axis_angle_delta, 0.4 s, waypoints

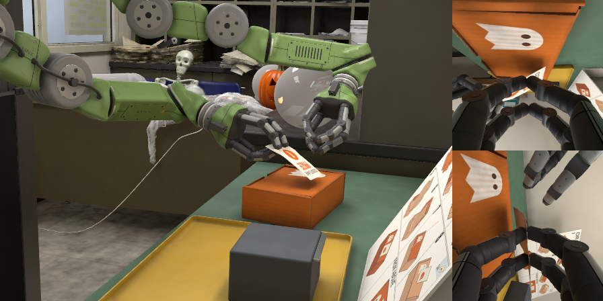R 504 117 133, 93 -23 -28, 27 -6 96, 0, tips 18 -7 144, 18 4 146, -18 6 146, -18 -5 145. L 582 167 138, -24 -73 -64, 96 -28 -4, 0, tips 19 5 146, 18 -8 146, -18 -5 146, -18 8 146. Base. Camera 669 -995 369, -23 95 -22, 97 24 3

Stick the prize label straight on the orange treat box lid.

right position: 0.5 -0.1 -2.5; rotation: 0.28 0.96 -0.06 2.1; thumb: 0.0 1.0 -0.5; index: 0.0 -1.3 -0.6; middle: 0.0 -1.9 -1.0; ring: 0.0 1.8 -1.0
left position: 0.2 -1.9 -0.7; rotation: 0.94 -0.19 0.28 0.1; thumb: 0.0 -0.2 -0.2; index: 0.0 0.4 -0.1; middle: 0.0 0.4 -0.1; ring: 0.0 -0.3 -0.2
base: 0.0 0.0 0.0
